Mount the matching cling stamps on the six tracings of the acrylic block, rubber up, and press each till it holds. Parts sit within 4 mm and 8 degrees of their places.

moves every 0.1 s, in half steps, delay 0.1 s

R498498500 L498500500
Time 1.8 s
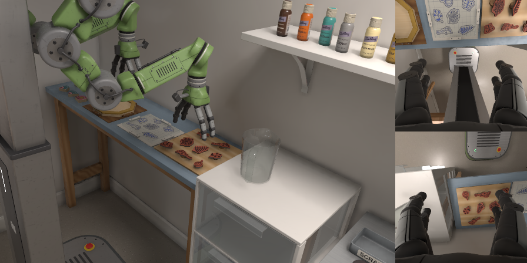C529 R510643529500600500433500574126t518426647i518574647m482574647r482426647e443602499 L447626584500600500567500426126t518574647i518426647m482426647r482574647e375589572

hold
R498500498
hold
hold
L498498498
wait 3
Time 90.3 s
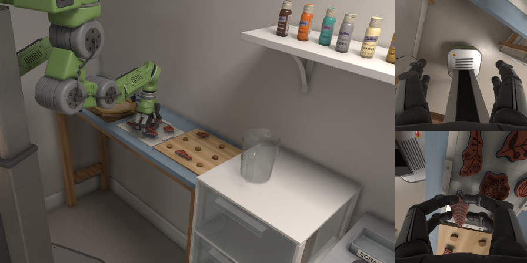C529 R464687597498600495550505587005t519489627i518510629m482517629r482475632e432618531 L385657588500600500595500468126t518574647i518426647m482426647r482574647e328620543

hold
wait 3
R500500498
hold
hold
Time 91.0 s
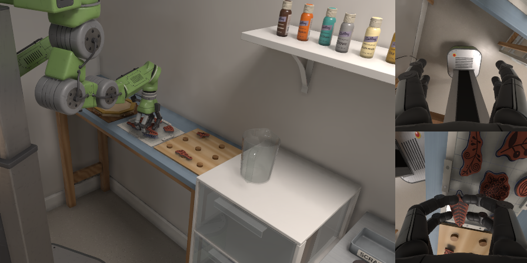C529 R464687597498600495550506586005t519489627i518510629m482517629r482475632e433618531 L385657588500600500595500468126t518574647i518426647m482426647r482574647e328620543

hold
hold
R500498498
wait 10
R502506498500498500500
R502512498
R501512496500498500500e500518500 Le500498500
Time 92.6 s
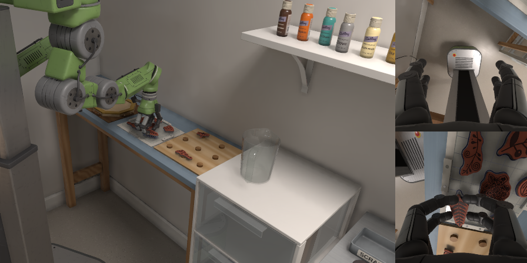C529 R464688597498600495550506587005t519489627i518510629m482517629r482475632e433619531 L385657588500600500595500468126t518574647i518426647m482426647r482574647e328620543

R501510496e500518498
R499508496e500510500
R498506498e500504500
Re500502500
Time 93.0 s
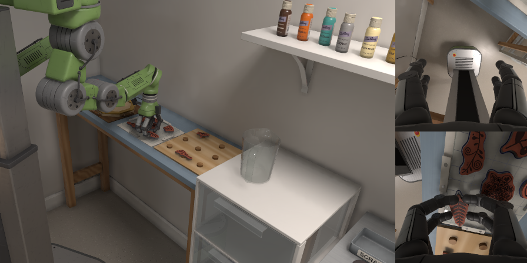C529 R465690597498600495549506587005t519489627i518510629m482517630r482475632e433621531 L385657588500600500595500468126t518574647i518426647m482426647r482574647e328620543

hold
hold
hold
hold
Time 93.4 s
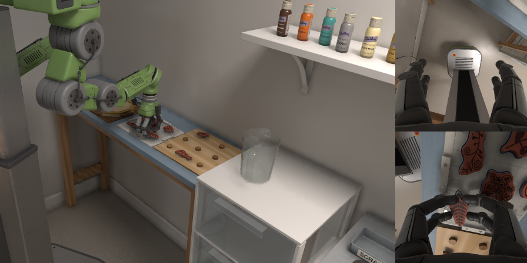C529 R465690597498600494549506587005t519489627i518510629m482517629r482475632e433621531 L385657588500600500595500468126t518574647i518426647m482426647r482574647e328620543

hold
hold
hold
hold
hold
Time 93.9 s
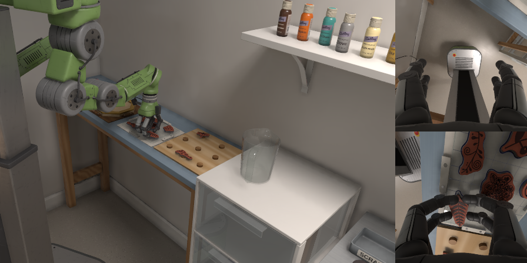C529 R465690597498600494549506587005t519489627i518510629m482517629r482475632e433621531 L385657588500600500595500468126t518574647i518426647m482426647r482574647e328620543

hold
hold
hold
Ri500493497
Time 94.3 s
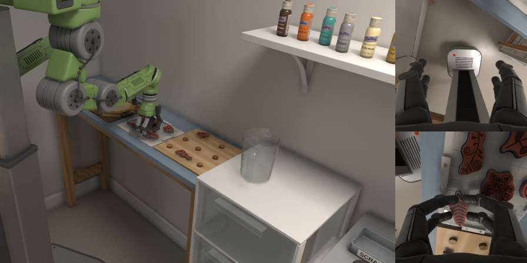C529 R465690597498600494549506587004t519489627i518509629m482517629r482475632e433621531 L385657588500600500595500468126t518574647i518426647m482426647r482574647e328620543

hold
hold
hold
hold
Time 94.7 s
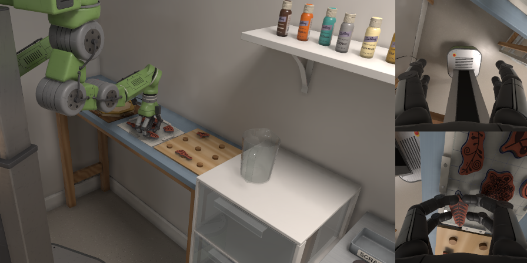C529 R465690597498600495549506587004t519489627i518509629m482517629r482475632e433621531 L385657588500600500595500468126t518574647i518426647m482426647r482574647e328620543

hold
hold
hold
hold
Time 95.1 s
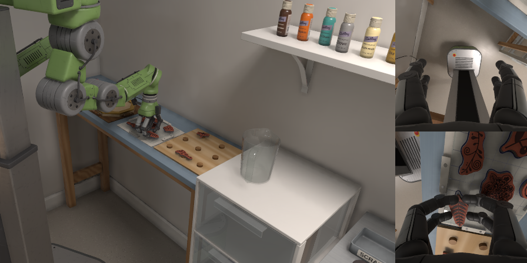C529 R465690597498600495549506587004t519489627i518509629m482517629r482475632e433621531 L385657588500600500595500468126t518574647i518426647m482426647r482574647e328620543

hold
hold
hold
hold
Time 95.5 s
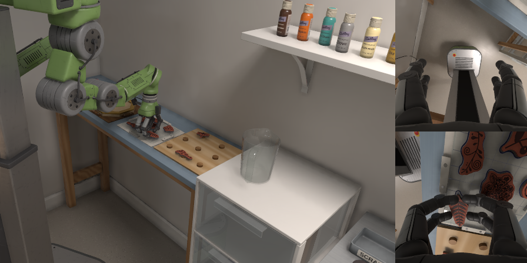C529 R465690597498600495549506587004t519489627i518509629m482517629r482475632e433621531 L385657588500600500595500468126t518574647i518426647m482426647r482574647e328620543

hold
hold
hold
hold
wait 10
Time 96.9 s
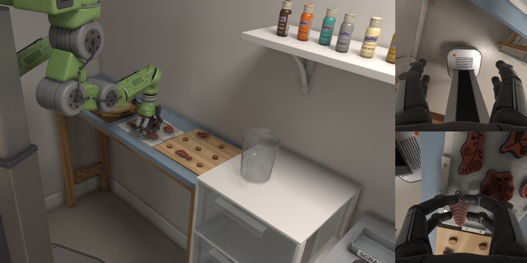C529 R465690597498600494549506587004t519489627i518509629m482517629r482475632e433621531 L385657588500600500595500468126t518574647i518426647m482426647r482574647e328620543

hold
hold
hold
hold
hold
